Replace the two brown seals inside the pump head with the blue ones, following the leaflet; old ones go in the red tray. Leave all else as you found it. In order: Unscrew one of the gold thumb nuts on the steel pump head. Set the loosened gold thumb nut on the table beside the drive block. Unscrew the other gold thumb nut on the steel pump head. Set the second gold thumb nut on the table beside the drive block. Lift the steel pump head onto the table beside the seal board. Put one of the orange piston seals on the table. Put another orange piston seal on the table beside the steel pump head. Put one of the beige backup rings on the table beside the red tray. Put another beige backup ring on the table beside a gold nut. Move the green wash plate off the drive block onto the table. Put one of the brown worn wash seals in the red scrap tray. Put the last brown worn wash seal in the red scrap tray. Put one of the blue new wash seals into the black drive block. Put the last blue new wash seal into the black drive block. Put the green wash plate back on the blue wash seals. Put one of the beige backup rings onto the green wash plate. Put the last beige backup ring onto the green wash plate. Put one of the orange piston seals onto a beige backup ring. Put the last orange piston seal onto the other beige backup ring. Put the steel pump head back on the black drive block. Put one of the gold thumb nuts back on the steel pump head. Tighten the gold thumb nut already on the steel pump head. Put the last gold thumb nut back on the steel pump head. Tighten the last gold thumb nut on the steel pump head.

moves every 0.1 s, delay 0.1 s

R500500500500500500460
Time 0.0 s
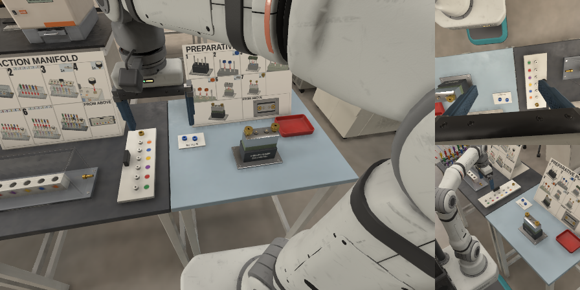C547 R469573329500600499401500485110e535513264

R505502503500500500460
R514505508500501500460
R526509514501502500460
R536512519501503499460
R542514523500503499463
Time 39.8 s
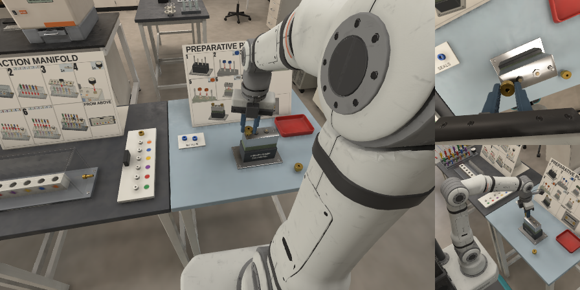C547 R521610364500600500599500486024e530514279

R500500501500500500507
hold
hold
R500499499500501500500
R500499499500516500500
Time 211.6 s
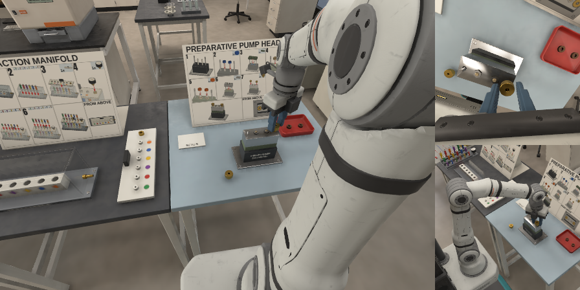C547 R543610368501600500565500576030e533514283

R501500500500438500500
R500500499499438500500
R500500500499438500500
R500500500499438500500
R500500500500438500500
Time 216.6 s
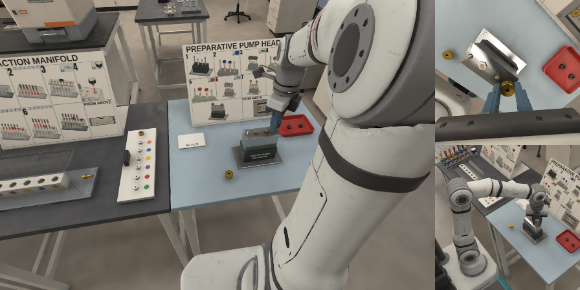C547 R542610368500600499574501567024e533515283

R501500500501561499500
R501500500501542499500
R501500500501518499500
hold
hold
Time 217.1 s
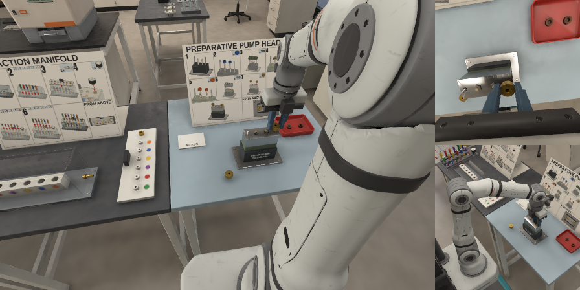C547 R543610368500600500599500513024e533514283

R501500500500500500510
R501500500500500500506
hold
hold
R500499500500498499500
R499499500500480500500
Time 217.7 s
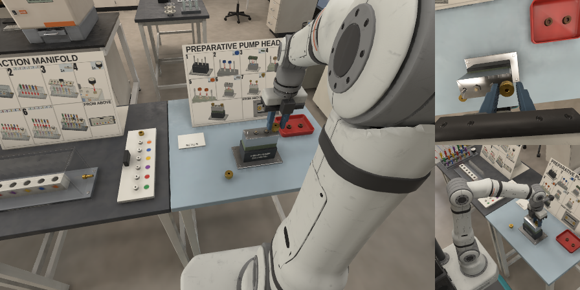C547 R543610368500600500599500513030e533515283

R500500500500456500500
R500500499500442500500
R500500499499438500500
R500500500499438500500
R500500501499438500500
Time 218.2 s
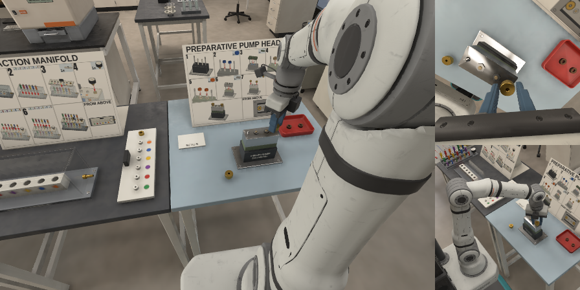C547 R543610368500600500546500589030e533514283

R500500500500438500500
R500500499500438500500
R500500500499438500500
R500499500499438500500
R500500500499438500500
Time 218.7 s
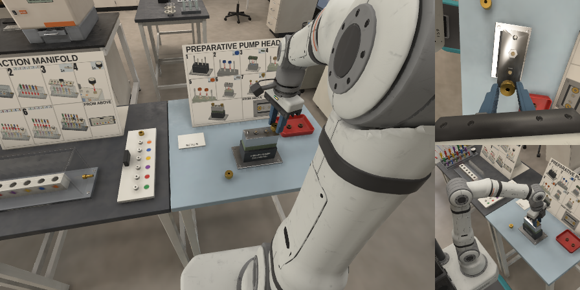C547 R543610368500600500441500581030e533514283

R500500499500438500500
R500500500500437500500
R500499500500437500500
R500499500499438499500
R500500500499438499500
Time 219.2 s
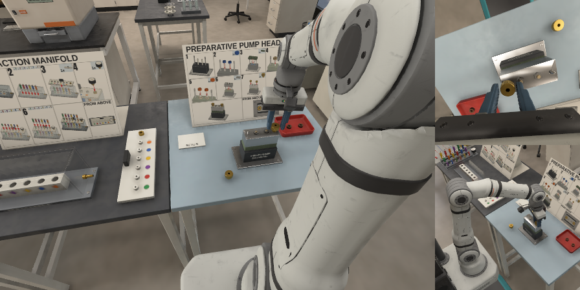C547 R543610368500600500402500482030e533514283

R500500500499438500500
R500500500499438500500
R500500500500438500500
R500500500500438500500
R500500500500438500500
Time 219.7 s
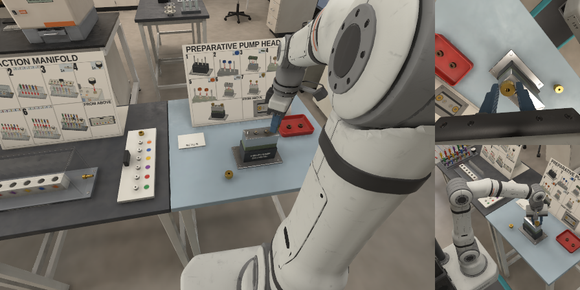C547 R543610368500600500472500404030e533514283

R500500500499438500500
R500500500499438499500
R500500500500438500500
R500500500500438500500
R500499500500439500469
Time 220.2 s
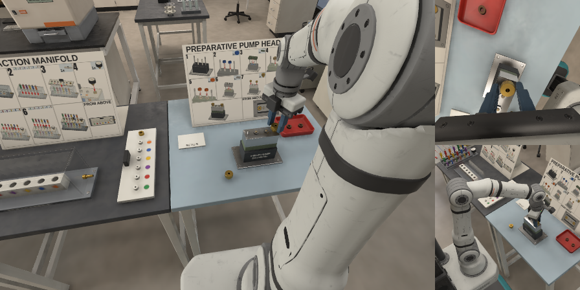C547 R543610368500600500574500433030e533514283

R500499500500458500500
R500500500500482500500
hold
R500500500500501500500
R500500500500520500500
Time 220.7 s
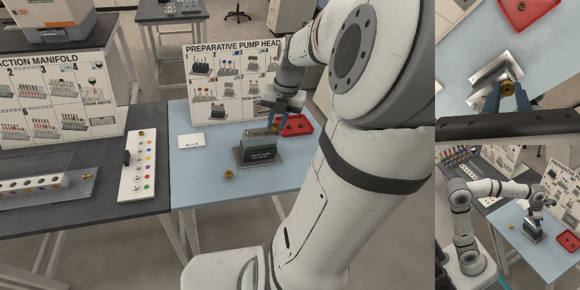C547 R543610368500600500593500464024e533514283

R500500500500544500500
R500500500500558500500
R500500500501562500500
R500500500501562500500
R500500500501562500500
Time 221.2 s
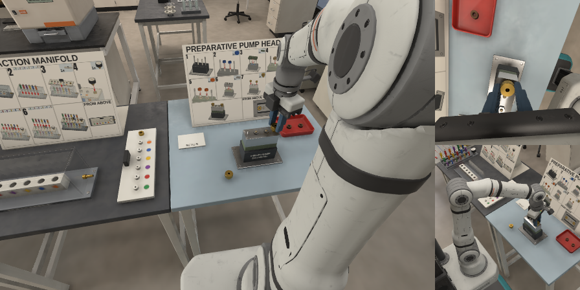C547 R543610368500600500525500403024e533514283

R500500500501562500500
R500500500501562500500
R500500500501562500500
R500500500502562500500
R500500501502562500500
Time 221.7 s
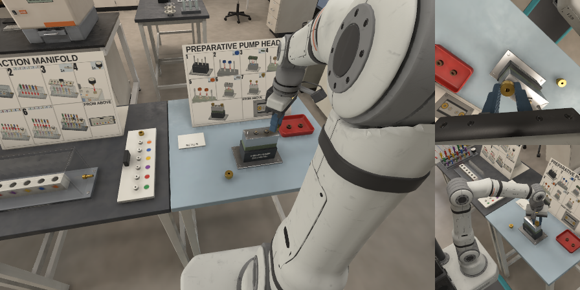C547 R543610368500600499424500435024e533515283

R500500501501562500500
R500500501501563500500
R501500501501563499500
R501500501501562499500
R501500501501562499500
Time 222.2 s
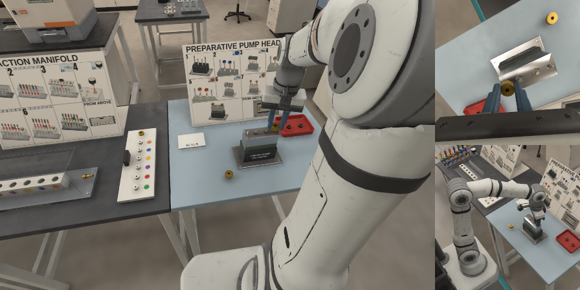C547 R543610368500600500408500539024e533514283

R501500501501562499500
R501500501501562500500
R501500500501550500500
R500500500500478500500
hold
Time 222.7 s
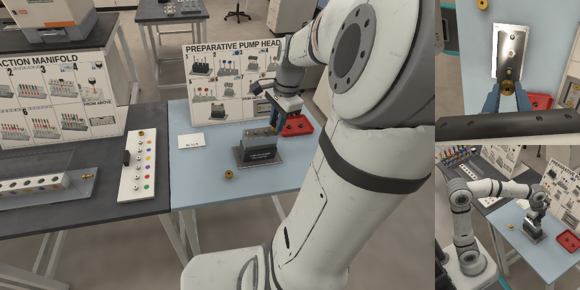C547 R543610368500600500455500589025e533514283

hold
hold
hold
R500500500499499500512
hold
hold
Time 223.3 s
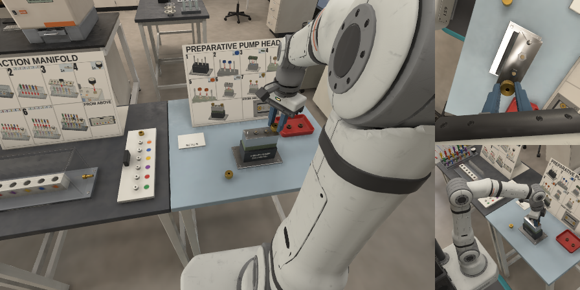C547 R543610368500600500435500576031e533515283

hold
R500494500500498500500
R500485500500496500500
R495475496500486500500
R488468491500470500500
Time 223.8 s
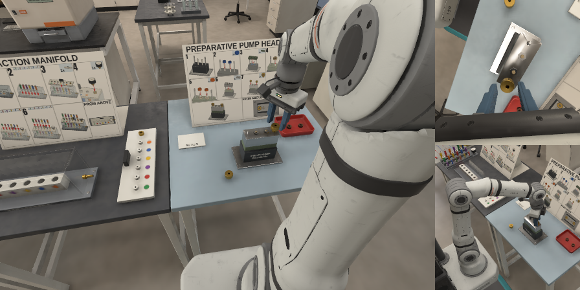C547 R542604367500600500429500570036e533514280

R478468484500457500500
R470473479500452500500
R465484475499451500500
R463494473499452500500
R463506473499452500500
